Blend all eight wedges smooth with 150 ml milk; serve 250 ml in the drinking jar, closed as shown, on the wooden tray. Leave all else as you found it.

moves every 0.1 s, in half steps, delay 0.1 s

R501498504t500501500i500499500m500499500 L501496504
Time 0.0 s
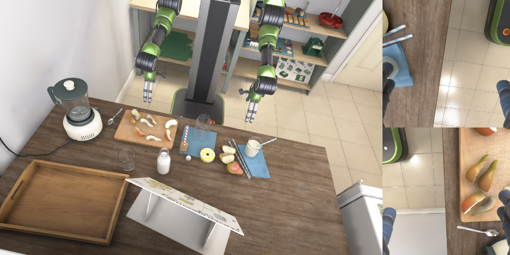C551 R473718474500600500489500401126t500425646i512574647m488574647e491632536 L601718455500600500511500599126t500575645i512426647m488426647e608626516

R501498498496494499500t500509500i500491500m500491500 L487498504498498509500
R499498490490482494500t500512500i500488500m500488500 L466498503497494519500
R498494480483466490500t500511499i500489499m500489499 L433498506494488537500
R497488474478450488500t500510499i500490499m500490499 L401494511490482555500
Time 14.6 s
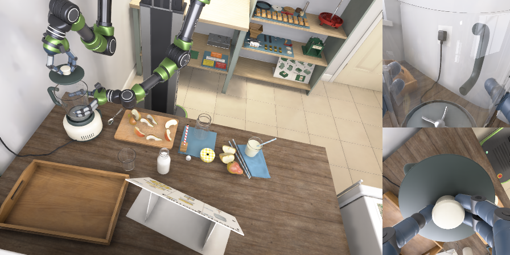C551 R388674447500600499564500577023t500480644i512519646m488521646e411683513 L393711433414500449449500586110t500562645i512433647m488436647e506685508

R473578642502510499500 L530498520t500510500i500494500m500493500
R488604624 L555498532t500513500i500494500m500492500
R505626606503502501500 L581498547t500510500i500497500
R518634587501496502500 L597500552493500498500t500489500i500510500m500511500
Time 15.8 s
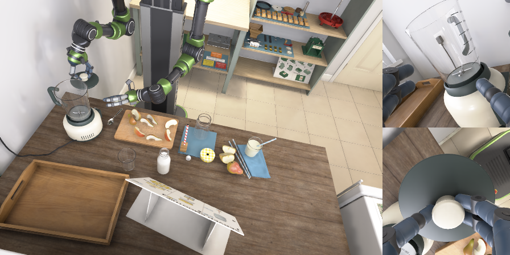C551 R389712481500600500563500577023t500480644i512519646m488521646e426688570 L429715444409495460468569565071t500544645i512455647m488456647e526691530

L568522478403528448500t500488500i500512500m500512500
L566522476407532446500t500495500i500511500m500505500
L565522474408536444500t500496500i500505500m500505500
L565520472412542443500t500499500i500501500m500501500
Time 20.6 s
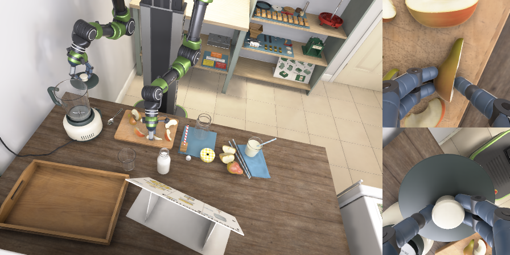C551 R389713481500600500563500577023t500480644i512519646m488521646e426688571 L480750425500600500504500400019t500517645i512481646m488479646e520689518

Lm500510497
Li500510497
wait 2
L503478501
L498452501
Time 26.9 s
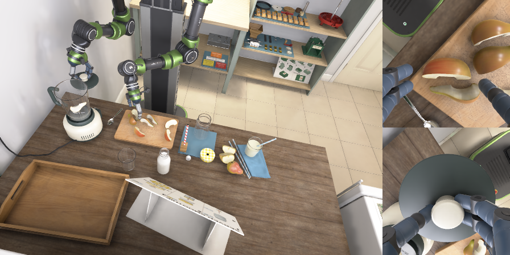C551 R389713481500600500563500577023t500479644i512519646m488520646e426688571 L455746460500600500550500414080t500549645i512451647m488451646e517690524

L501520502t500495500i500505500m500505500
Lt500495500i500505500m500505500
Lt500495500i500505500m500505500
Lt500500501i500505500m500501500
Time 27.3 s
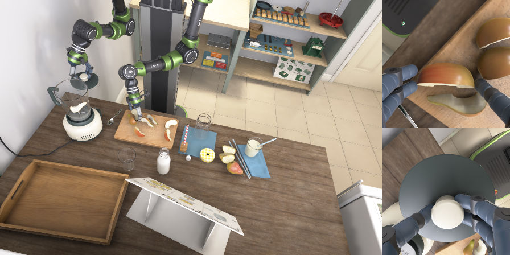C551 R389713481500600500563500577023t500479644i512519646m488520646e426688571 L455750459500600500550500414069t500544645i512458647m488456646e517690524

Lt500501500i500505500
Li500505500
Li500505500
Li500501500
Lt500494500i500503500m500504500
Lt500489499i500506499m500508500
Lt500485498i500510498m500511499
hold
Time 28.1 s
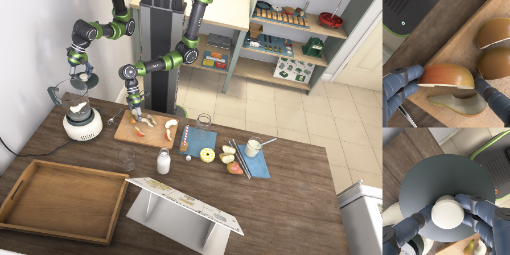C551 R389713481500600500563500577023t500479644i512519646m488520646e426688571 L455750460500600500550500414066t500543645i512463647m488457647e517690524

Lt500486498i500512498m500513499
L503494501t500486499
L503476501
L500452500
L487418494501502502500
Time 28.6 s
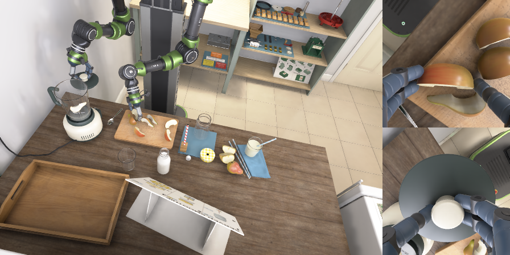C551 R389713481500600500563500577023t500479644i512519646m488520646e426688571 L455748460500600500550500414064t500542645i512464646m488458646e517690524

L472392486501504502500
L450368474499508504500
L432356466500512506500
L417352460499514509500
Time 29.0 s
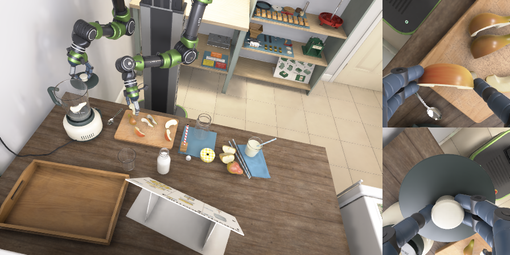C551 R389713481500600500563500577023t500479644i512519646m488520646e426688571 L452735458499600500549501413064t500542645i512464646m488458646e514689522

L410354456499516509500
L403356454496518508500
L399358455494522508500
L395360455492522507500
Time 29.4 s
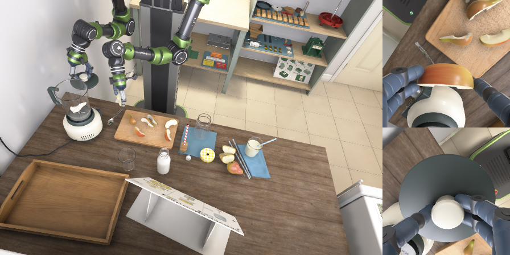C551 R388713481500600500563500577023t500479644i512519646m488520646e426688571 L436710450494600499540502409064t500542645i512464646m488458646e497683511

L390364454490524508500
L384370454488524508500
L378378456486526509500
L367396455484528509500
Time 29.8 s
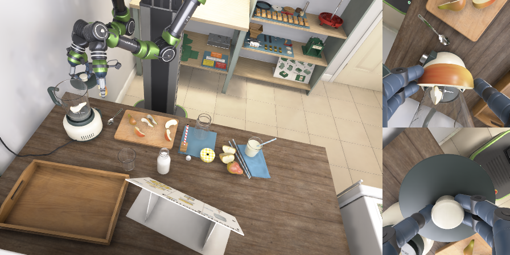C551 R388713481500600500563500577023t500479644i512519646m488520646e426688571 L418689442490599495528498404064t500542645i512464646m488458646e481673502

L364422456484528509500
L383474463486524509500
L413524474489518506500t500490499i500508499m500509499
L449554485t500497500i500503500m500503500
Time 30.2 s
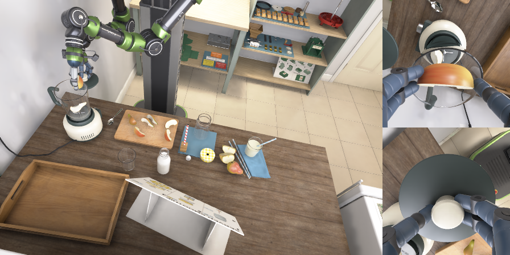C551 R388713481500600500563500577023t500479644i512519646m488520646e426688571 L398679435485598490515492401064t500542645i512464646m488458646e470663498

L477560495t500501500i500499500m500499500
L494544500497502503500t500502500i500498500m500498500
Lt500503500i500497500m500497500
Lt500504500i500496500m500496500
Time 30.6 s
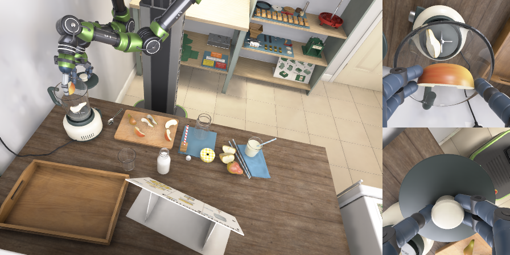C551 R389713481500600500563500577023t500479644i512519646m488520646e426688571 L393687433484598488512490401068t500544645i512462646m488456646e471664498

L503500501t500503500i500492500
L503480501t500508500i500487500m500492500
L509460503502498499500m500494500
L540452508508492498500
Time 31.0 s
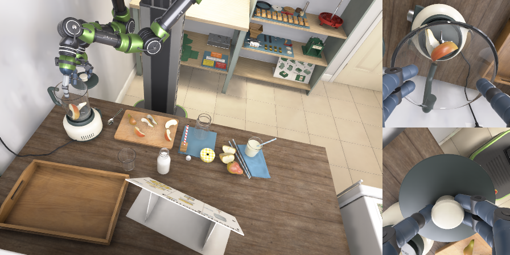C551 R388713481500600500563500577023t500479644i512519646m488520646e426688571 L393686433484598487511489401083t500551645i512452647m488449647e470664498

L576460515515484493500i500497500
L616494519522476489500
L639530520525468486500
L647568513523460486500
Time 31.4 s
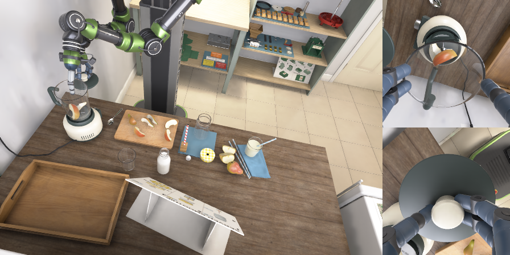C551 R388713481500600500563500577023t500479644i512519646m488520646e426688571 L404682435488599493519496402089t500554645i512447647m488447647e475667498

L644594503521456487500
L637614495515452487500
L633622488511452488500
L628628485507450489500
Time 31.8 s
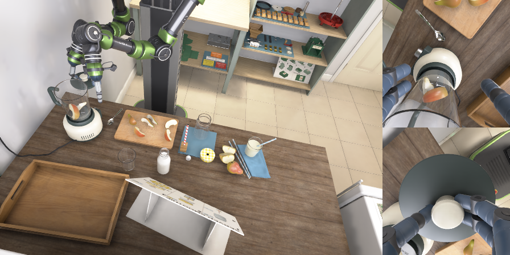C551 R389713481500600500563500577023t500479644i512519646m488520646e426688571 L426696436495600502542504409089t500554645i512447647m488447647e487675499

L625628482504450492500
L623630483500450494500
L620626482498452494500
L609614485496456495500
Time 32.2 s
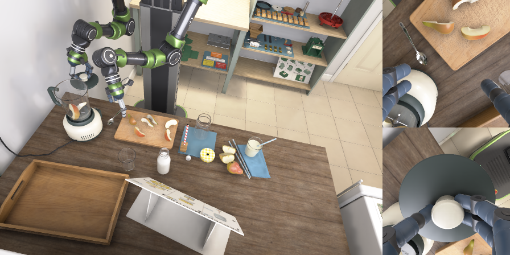C551 R388713481500600500563500577023t500479644i512519646m488520646e426688571 L445716433498600503564504424089t500554645i512447647m488447647e498681503

L595600488494462496500
L575576492495470497500
L555556495495478497500
L535534497
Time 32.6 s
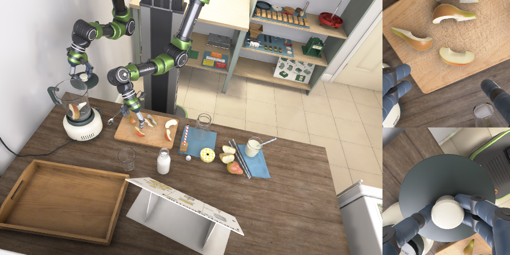C551 R389713481500600500563500577023t500479644i512519646m488520646e426688571 L459730431499600501577501437089t500554645i512447647m488447647e503684505

hold
hold
hold
hold
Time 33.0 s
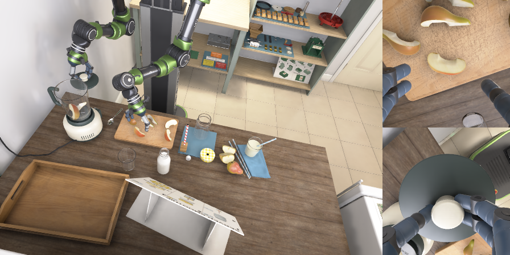C551 R389713481500600500563500577023t500479644i512519646m488520646e426688571 L463735430500600500581500441089t500554645i512447647m488447647e505684506

L501518502500498500500
L503538503500496500500
L503558503
L503568503500496500500t500495500i500504500m500504500
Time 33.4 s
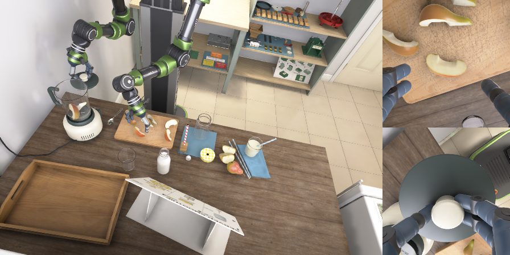C551 R389713481500600500563500577023t500479644i512519646m488520646e426688571 L463738431500600500582500442089t500554645i512447647m488447647e505684506

L503566501t500494500i500505500m500505500
L503556501t500494500m500505500
L503536501t500494500i500505500m500505500
Lt500494500i500505500m500505500
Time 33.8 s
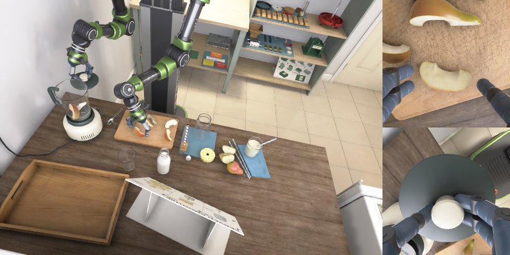C551 R389713481500600500563500577023t500479644i512519646m488520646e426688571 L463749431500600500582500443077t500547645i512452647m488453647e505684505

L501506502t500495500i500505500m500505500
L501502502t500495500i500505500m500505500
Lt500495500i500505500m500505500
Lt500500501i500499500m500505500
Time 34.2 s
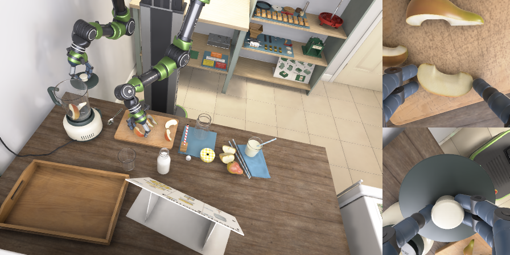C551 R389713481500600500563500577023t500479644i512519646m488520646e426688571 L463750431500600500582500443068t500542645i512456647m488459647e505684505

Lt500501500m500505500
Lm500505500
Lm500505500
Lm500505500
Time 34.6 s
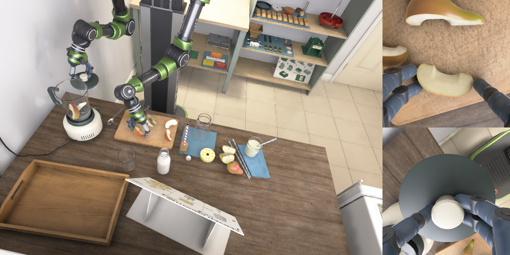C551 R389713481500600500563500577023t500479644i512519646m488520646e426688571 L463750431500600500582500443067t500544645i512455647m488463647e505684505

Lt500495500i500504500m500503500
Lt500489499i500508500m500505499
Ri500475489m500470484 Lt500485498i500511499m500508498
hold
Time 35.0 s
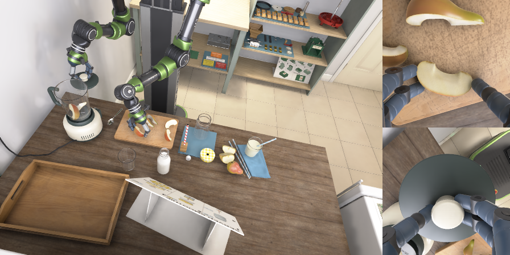C551 R389713481500600500563500577023t500479644i512519646m488520645e426688571 L463750431500600500582500443062t500540645i512457647m488466646e505684505

L503496501t500486498i500513499m500510499
L503478501i500514499m500510499
L500454500
L489424499498502501500
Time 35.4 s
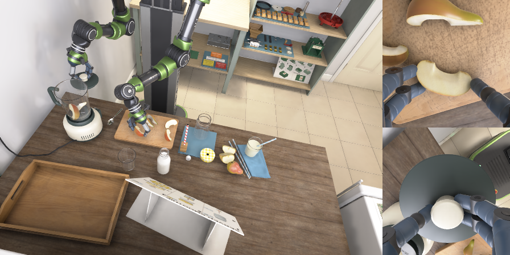C551 R389713481500600500563500577023t500479644i512518646m488520645e426688571 L463747430500600500582500443060t500539645i512457647m488467646e505684506

L475398500499506503500
L453376499497510505500
L436362498497514505500
L421356497496518506500
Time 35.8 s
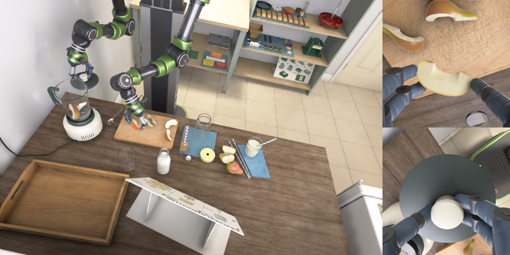C551 R389713481500600500563500577023t500479644i512518646m488520645e426688571 L457730430498600499580501440060t500539645i512457647m488467646e503683505

L410356496494520506500
L404358496492520509500
L398362498492520509500
L395364501492520509500
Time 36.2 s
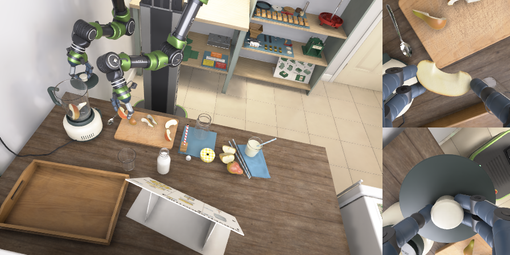C551 R388713481500600500563500577023t500479644i512518646m488520645e426688571 L443709429494600495573501432060t500539645i512457647m488467646e494679500

L391368502492520509500
L386372504491518511500
L379380508491518511500
L370394513490516509500
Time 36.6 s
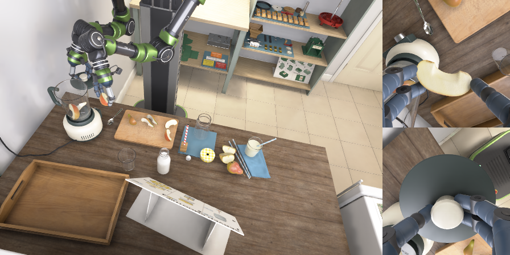C551 R388713481500600500563500577023t500479644i512518646m488520645e426688571 L427691429489599492567501425060t500539645i512457647m488467646e484673496

L361410520492514507500
L356438524494512506500
L359470527494508506500
L392516525495506504500
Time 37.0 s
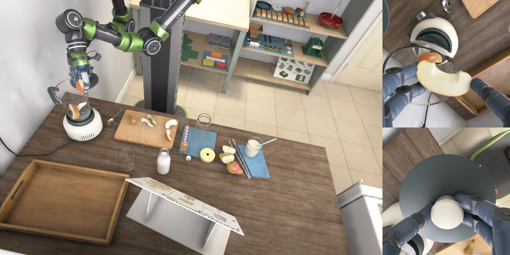C551 R388713481500600500563500577023t500479644i512518646m488520645e426688571 L405678431485598489561500420060t500539645i512457647m488467646e470661494

L432552518t500490499i500510499m500506499
L468568511t500497500i500503500m500502500
L491564505t500501500i500499500m500499500
L499542503t500502500i500498500m500498500
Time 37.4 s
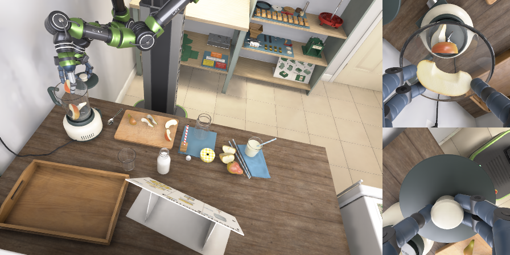C551 R388713481500600500563500577023t500479644i512518646m488520645e426688571 L393686433484598488559499419062t500541645i512456647m488467647e464656495

Lt500503500i500497500m500497500
Lt500508500i500493500m500487500
L503498503i500496500
L503478503t500504500i500500499
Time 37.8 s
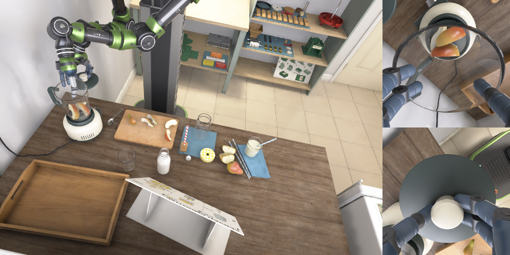C551 R388713481500600500563500577023t500479644i512518646m488520645e426687571 L393689433484598487559499419075t500547645i512452647m488457647e465657496

L507456502499498504500t500503500i500499500m500494500
L518442496499484517500t500508500i500493500m500490500
L535446491499466534500
L555472488499444553500t500506500
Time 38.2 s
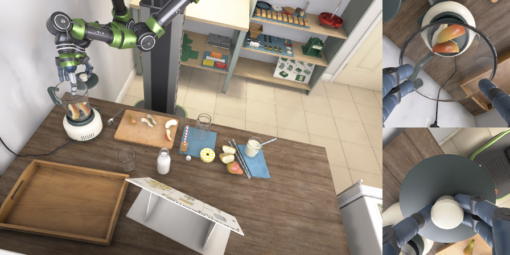C551 R388713481500600500563500577023t500479644i512518646m488520645e426688571 L395682433478596486564504423089t500554645i512447647m488447647e466658495

L571498485498430566500
L582522488501420573500
L587534490503416575500i500499500
L594542497507412573500
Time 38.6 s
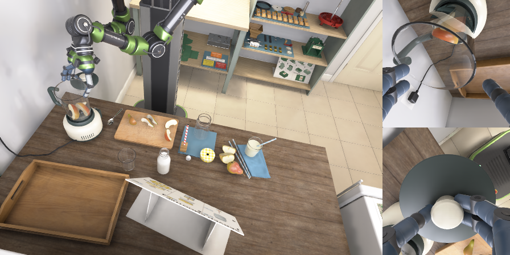C551 R389713481500600500563500577023t500479644i512518646m488520645e426688571 L405683430453583471583531453094t500556645i512446647m488445647e480671498

Rm500471486 L595546502511410572500
L599550505516408568500
L600552509520406567500
L602554511523406564500
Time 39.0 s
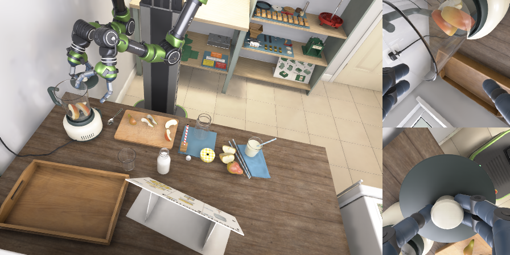C551 R388713481500600500563500577023t500479644i512518646m488520645e426688571 L419690430443566450577564497094t500556645i512445647m488445647e497682507

L604554514526404561500
L604556516529404558500
L605556518533402555500
L603556519534402552500
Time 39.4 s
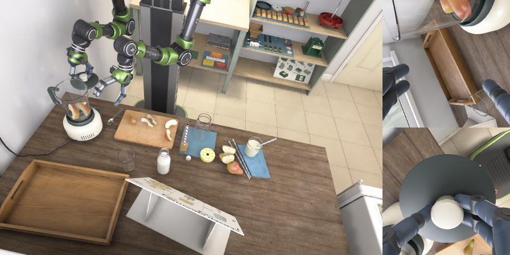C551 R389713481500600500563500577023t500479644i512518646m488520645e426688571 L435699432454557432543581539094t500556645i512445647m488445647e511688516

L601554519536400551500
L599552520535400549500
L599552520537400549500
L598552523538400546500
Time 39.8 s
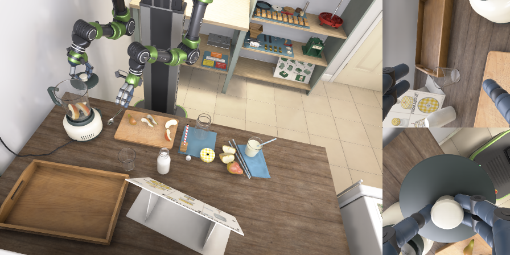C551 R389713481500600500563500577023t500479644i512518646m488520645e426688571 L451707434477561425492576564094t500556645i512445647m488445647e521690524

L596550523538400544500
L594548524540400544500
L592548523539400542500
L592546523541398541500
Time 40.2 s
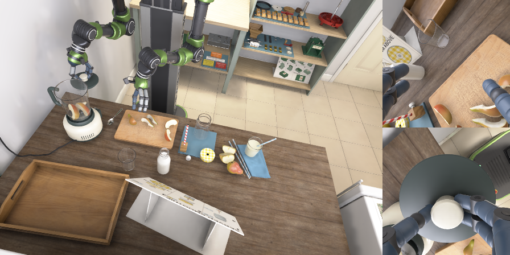C551 R389713481500600500563500577023t500479644i512518646m488520645e426688571 L466715438500574433441554560094t500556645i512445647m488445647e527691530

L590546523541398541500
L588544524540398539500
L586544524538398540500
L586542524538398538500
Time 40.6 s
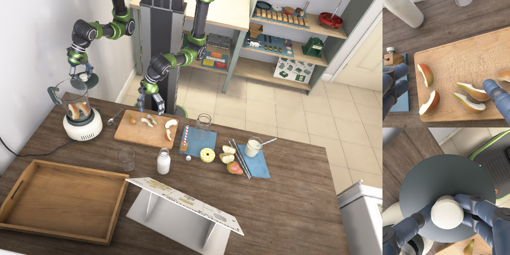C551 R389713481500600500563500577023t500479644i512518646m488520645e426688571 L481723441513588455408528526094t500556645i512445647m488445647e529690535

L583542523538398538500
L581542524537398536500
L577540523537402536500
L570536521533410531500
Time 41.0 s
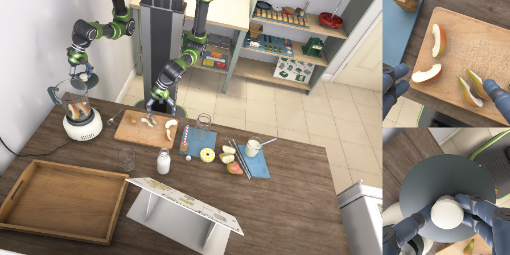C551 R389713481500600500563500577023t500479644i512518646m488520645e426688571 L492729445513597478402509483094t500556645i512445647m488445647e530690539

L561530518528422529500
L547524516521438520500
L534516514516456516500
L520508508509472508500
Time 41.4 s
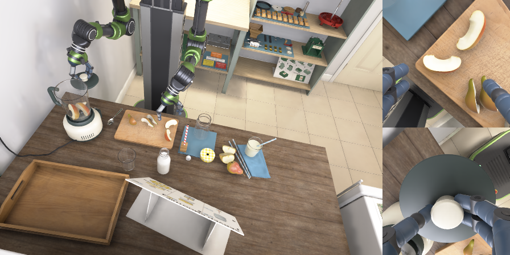C551 R389713481500600500563500577023t500479644i512518646m488520645e426688571 L501734448503600497416501445094t500556645i512445647m488445647e530690543

L510504505504486505500
hold
hold
hold
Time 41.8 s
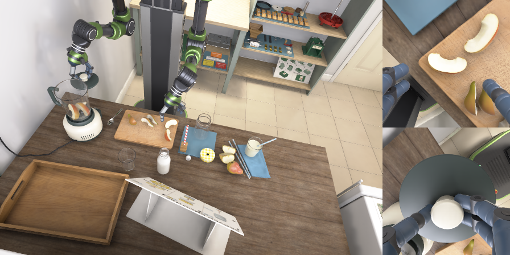C551 R389713481500600500563500577023t500479644i512518646m488520645e426688571 L503735449500600500422500438094t500556645i512445647m488445647e529690544

L503518501
L502538499t500495500i500504500m500504500
L504560501t500494500i500505500m500505500
L504570501t500494500i500505500m500505500
L503566501t500494500i500505500m500505500
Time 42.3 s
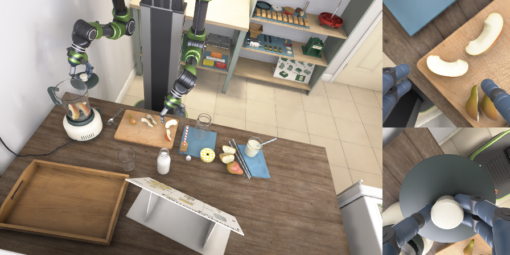C551 R389713481500600500563500577023t500479644i512518646m488520645e426688571 L503739448500600500422500438087t500552645i512448647m488448647e529690545

L501556502t500494500i500505500m500505500
L501536502t500494500i500505500m500505500
L501520502t500495500i500505500m500505500
Lt500495500i500505500m500505500
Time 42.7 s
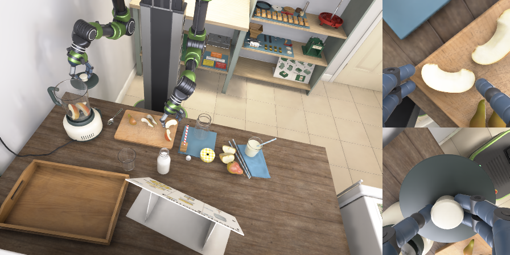C551 R389713481500600500563500577023t500479644i512518646m488520645e426688571 L503749448500600500422500438075t500545645i512454647m488454647e529690545

Lt500495500i500505500m500505500
Lt500499500i500505500m500505500
Rt500531485 Li500499500m500505500
Li500499500m500505500
Lm500505500
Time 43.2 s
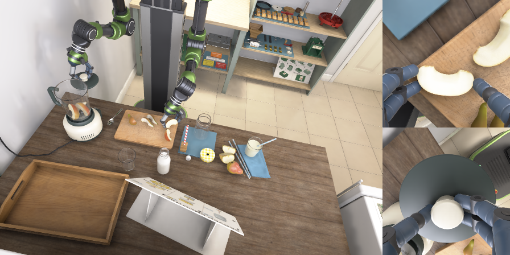C551 R389713481500600500563500577023t500479644i512518646m488520645e426688571 L503750449500600500422500438065t500541645i512457647m488462647e529690545

Lm500501500
Lt500494500i500504500m500503500
Lt500489499i500508499m500507499
Lt500485498i500511499m500510498
Lm500511498
Lt500486498i500512499m500512498
L500496500
L500478500
L498454501
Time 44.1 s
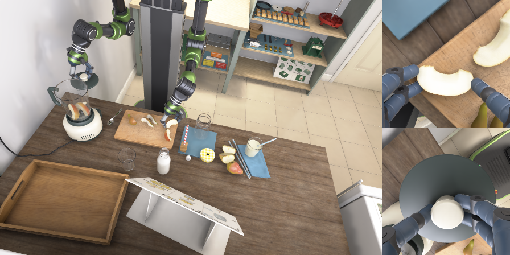C551 R389713481500600500563500577023t500479644i512518646m488520645e426688571 L503749448500600500422500438062t500540645i512458646m488464646e529690545

L482426497500504500500
L460404494501508502500
L430390487503514503500
L403384481505518503500
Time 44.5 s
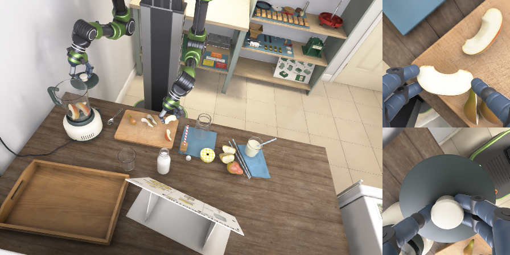C551 R389713481500600500563500577023t500479644i512518646m488520645e426688571 L498737447499600500420499441057t500537645i512461646m488465646e529690542

L382384475505520503500t500486498i500511499m500512499
L370390475505520503500t500490498i500510499m500510499
L366396477503520503500t500501502i500501501m500499502
L398424485503514503500t500501503i500503501m500501502
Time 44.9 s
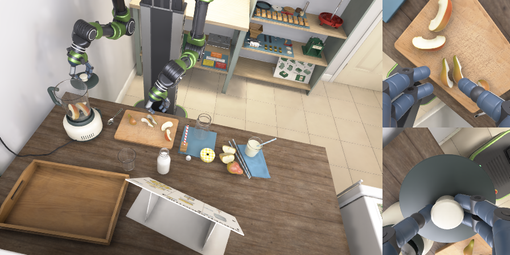C551 R389713481500600500563500577023t500479644i512518646m488520645e426688571 L479719443498600503414500450030t500523643i512473645m488478645e526690527

Lt500500502i500503501m500502501
L477482499t500497501
Lt500496500i500504500m500505500
Lt500496500i500504500m500504500
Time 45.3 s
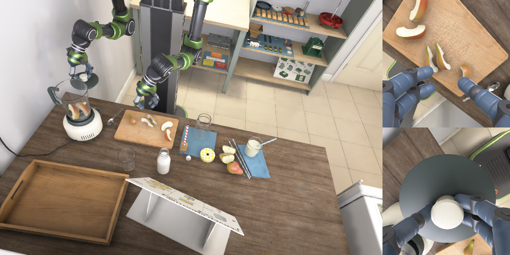C551 R389713481500600500563500577023t500479644i512518646m488520645e426688571 L472714442498600504412500453027t500522645i512476646m488480646e523690521

Lt500495500i500504500m500504500
Lt500496500i500504500m500504500
Lt500496500i500504500m500504500
Lt500495500i500504500m500504500
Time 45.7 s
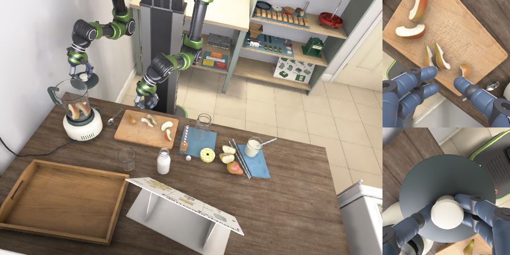C551 R389713481500600500563500577023t500479644i512518646m488520645e426688571 L472714442498600504412500453018t500518645i512480646m488484646e523690521

Li500504500m500504500
Lt500495500i500504500m500504500
Lt500495500i500504500m500504500
Lt500495500i500504500m500504500
